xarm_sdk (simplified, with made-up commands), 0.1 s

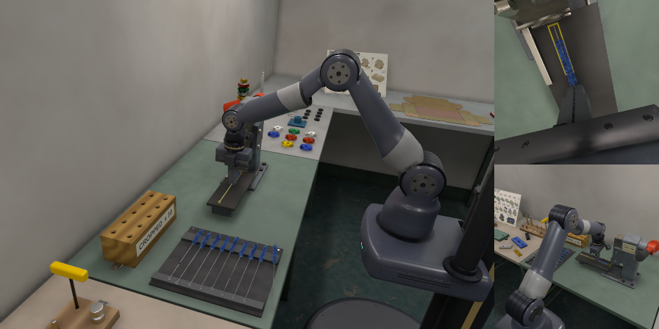R 607 -39 58, 0 -1 -100, -100 4 0, 1. Base. Camera 330 963 660, 20 -87 -46, -96 -26 6
arm.set_servo_cartesian([607.1, -39.2, 58.2, -180.0, -0.7, -92.2])
arm.set_gripper_position(5)
base.move(0.0, 0.0, 0.0)

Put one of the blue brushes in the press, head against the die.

arm.set_servo_cartesian([607.8, -44.9, 57.4, -180.0, -0.7, -92.3])
arm.set_gripper_position(0)
base.move(0.0, -0.2, 0.0)
